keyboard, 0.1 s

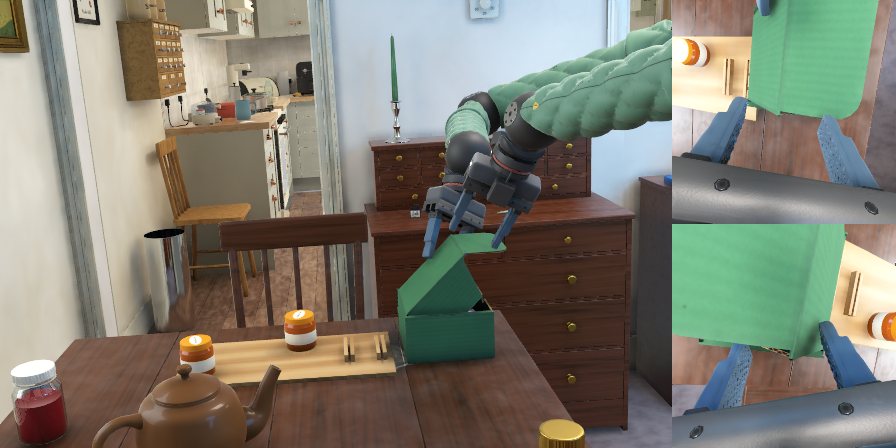R 171 379 1305, -32 85 -43, -78 -49 -38, 60. L 209 299 1171, -38 87 32, 89 43 -11, 63. Base. Camera 519, -2 23 97, 100 7 0

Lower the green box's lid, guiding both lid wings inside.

R> x1 L> f3 w11 q2
